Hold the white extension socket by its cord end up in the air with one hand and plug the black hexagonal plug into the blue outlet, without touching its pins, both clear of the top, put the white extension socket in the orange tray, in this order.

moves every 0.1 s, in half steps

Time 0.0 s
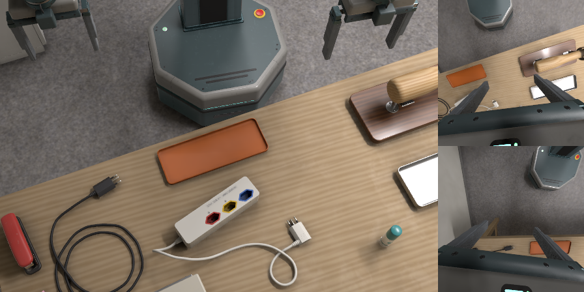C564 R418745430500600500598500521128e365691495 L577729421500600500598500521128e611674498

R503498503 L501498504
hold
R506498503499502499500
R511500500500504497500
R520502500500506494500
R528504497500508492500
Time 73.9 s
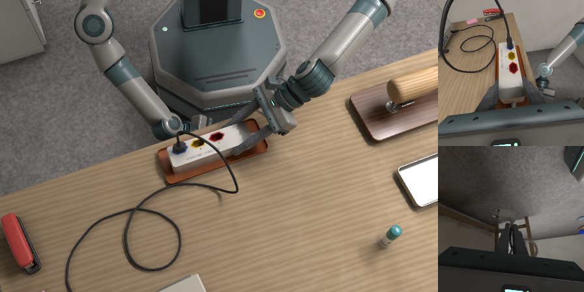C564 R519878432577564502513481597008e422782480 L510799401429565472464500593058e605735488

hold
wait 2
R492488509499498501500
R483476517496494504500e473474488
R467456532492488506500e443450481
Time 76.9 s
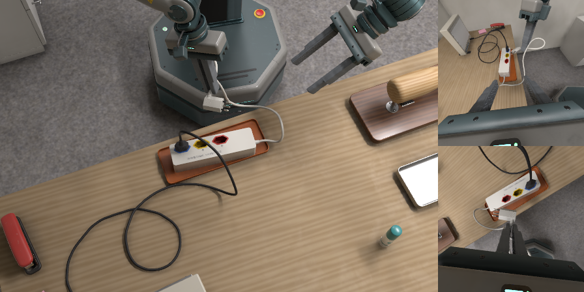C564 R502773421521596480408526529008e412681465 L554758425430565472463500593074e646711517

R573430412465460522500e602468484 L576456582
R572444411466458520500e602480484 L561466570
R571462407466460520500 L542474552
R570488401466460520500 L523486531
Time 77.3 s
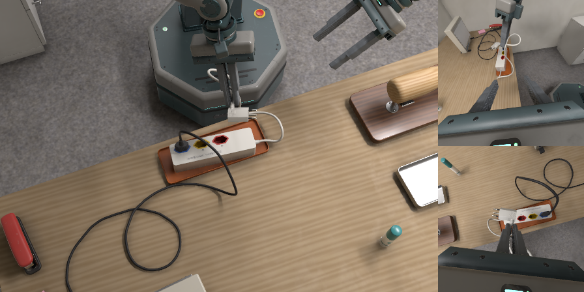C564 R514763406515593467401516502008e428677462 L565752436430565472463500593074e655709529

R569512397465460522500
R569528394465458522500e600542477
R569538394465458522500e600550480
R569540394466458520500e597558483
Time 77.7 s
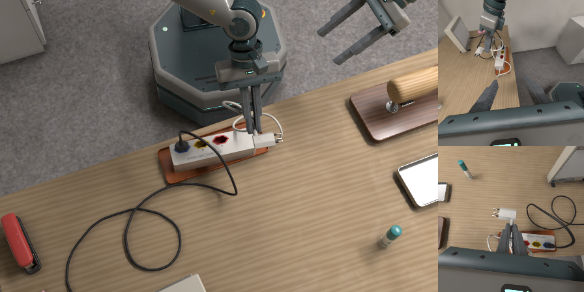C564 R525766389512588454403502477008e445682459 L567752438429565472463500593074e656708531

R569542397466460520500e595568486
R565548401468462519500e590576487
R562554407469464517500e588584490
R555566420472468515500e579590493
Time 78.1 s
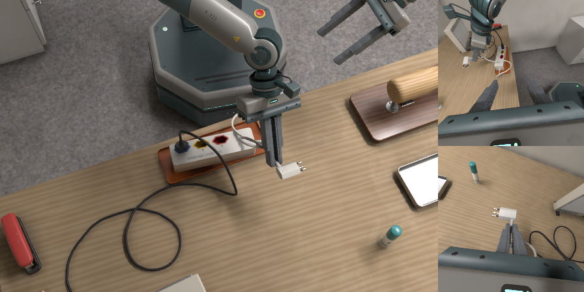C564 R537774372514581442411485457008e460692457 L567752438429565472464500593074e656708531

R550576431475472512500e575594497 L497498503
R544584443479476510500
R539586451482480510500
R530582460485484507500
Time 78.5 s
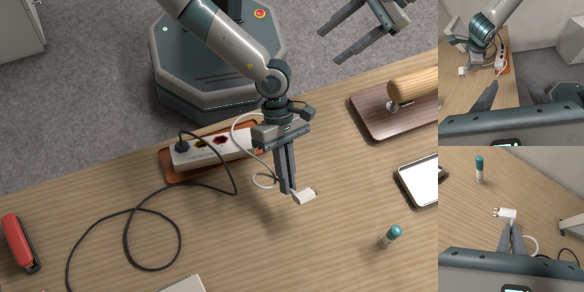C564 R545787361517575436419473447008e471707457 L567752438429565473464500593074e656708531

R522574469487488504500
R512560479
R505548486
R498534493
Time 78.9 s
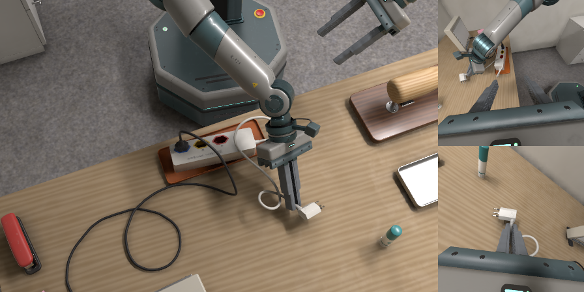C564 R548798356519572433423468444008e478719458 L567752438429565473464500593074e656708531

R499522499
hold
hold
hold
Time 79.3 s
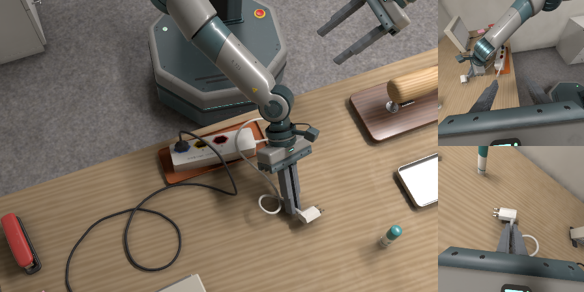C564 R549801356519571433423468444008e479722459 L567752438429565473464500593074e656708531

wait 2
R494498503
R493498504 L496498501
R492498506 L494498500
hold
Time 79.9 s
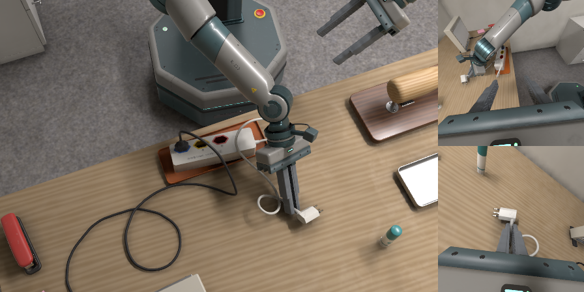C564 R548801356519571433423468445008e479722459 L566752438429565473464500593074e656708531

hold
hold
R499496504500500500525
hold
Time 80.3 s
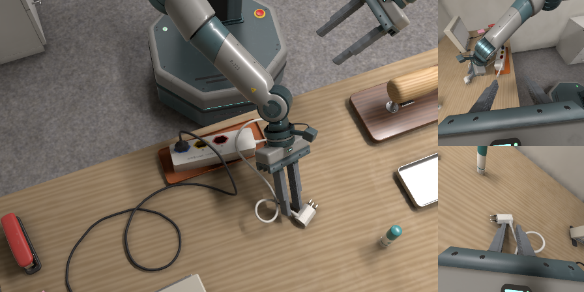C564 R548801356519571433423468445033e478722458 L566752438429565473464500593074e656708531

hold
hold
hold
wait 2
R496490507
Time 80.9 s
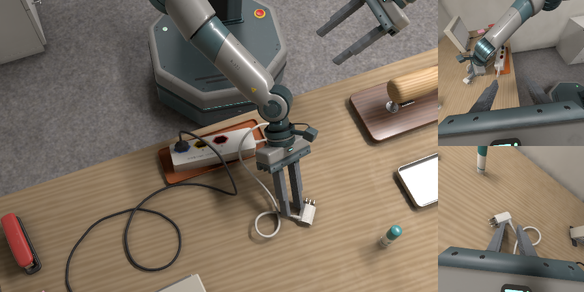C564 R548801356519571433423468445033e479722458 L566752438429565473464500593074e656708531

R494480509
R493460513
R493440516e474466492
R491420524
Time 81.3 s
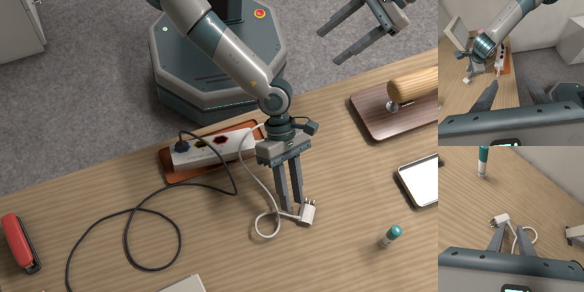C564 R548795357519571433423468445033e476717457 L566752438429565473464500593074e656708531

R486406531
R484392540
R480386544
R480384547
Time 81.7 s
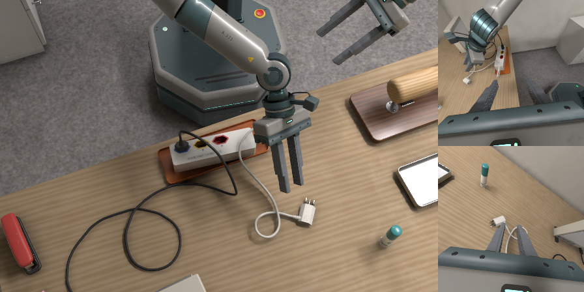C564 R545778363519571432423468445033e467704456 L566752438429565473464500593074e656708531

R478386548e458412506
R481402543e469424509
R484424531
R490454521
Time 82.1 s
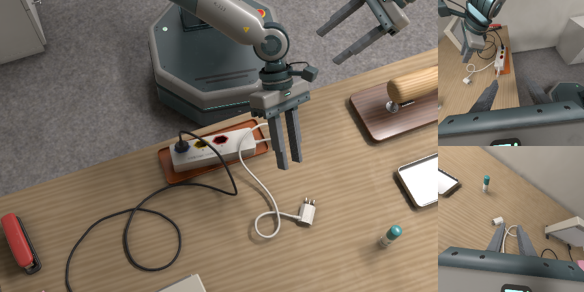C564 R543762370519571432423468445033e460690457 L566752438429565473464500593074e656708531

R493476510
hold
hold
hold
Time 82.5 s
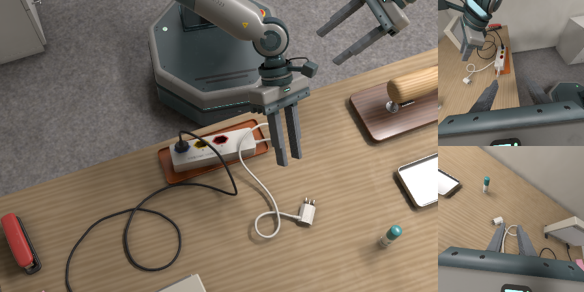C564 R542761370519571433423468445033e459688458 L566752438429565473464500593074e656708531

hold
hold
hold
R499498501
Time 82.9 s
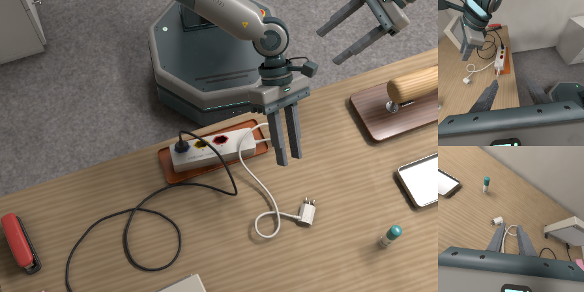C564 R542761370519571433423468445033e459688458 L566752438429565473464500593074e656708531

hold
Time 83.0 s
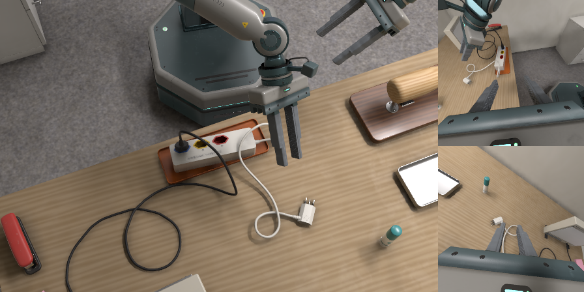C564 R543761370519571433423468445033e459688458 L566752438429565473464500593074e656708531

hold
hold
hold
hold
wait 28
done
